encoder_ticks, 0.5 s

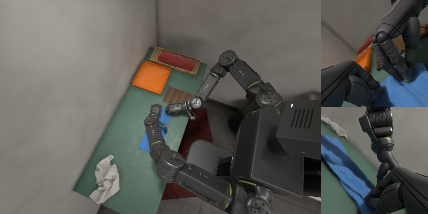R joints 73 55 -116 121 -23 -45 105, 477 -140 815, 43 20 -88, 80 37 48, 0, tips 11 37 103, 18 40 105, 3 40 105, -11 39 102, -23 40 92. L joints 90 -1 -136 62 30 22 70, 540 -144 813, 6 -30 -95, -16 94 -31, 0, tips 12 -38 103, 19 -42 105, 3 -41 105, -11 -38 103, -23 -40 92. Torso joints 677. Base. Camera 383 213 1783, 15 -36 -92, -93 -36 -1
2878,2678,725,3421,1790,1533,3238,0,11,37,103,18,40,105,3,40,105,-11,39,102,-23,40,92,3071,2039,502,2753,2389,2297,2843,0,12,-38,103,19,-42,105,3,-41,105,-11,-38,103,-23,-40,92,677,0,0,2048

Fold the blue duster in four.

2872,2684,724,3432,1783,1526,3237,0,14,47,100,17,33,102,4,36,103,-11,38,102,-23,40,92,3066,2036,501,2747,2388,2299,2843,0,14,-49,100,17,-33,101,4,-37,103,-11,-38,103,-23,-39,91,677,0,0,2048
